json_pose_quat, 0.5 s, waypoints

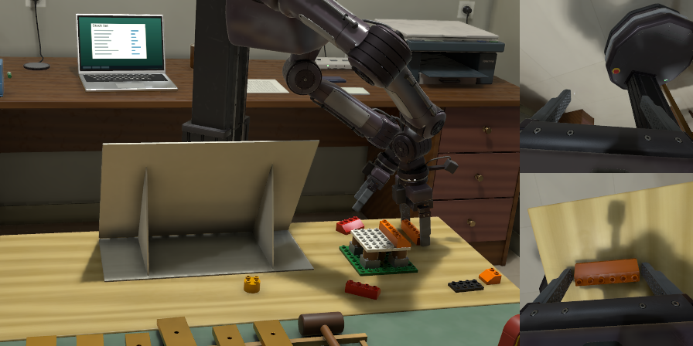R 408 -35 757, 15 10 -98, 54 -84 0, 109. L 185 350 643, -46 -19 -87, 21 -97 10, 110. Base. Camera 642 -1711 1472, -33 88 -34, 93 37 6
{"right": {"position": [0.408, -0.035, 0.757], "rotation": [0.026, -0.956, -0.281, -0.084], "gripper": 0.109}, "left": {"position": [0.185, 0.350, 0.643], "rotation": [0.077, 0.962, 0.087, -0.247], "gripper": 0.110}, "base": [0.000, 0.000, 0.000]}

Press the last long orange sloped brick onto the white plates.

{"right": {"position": [0.407, -0.036, 0.757], "gripper": 0.085}}
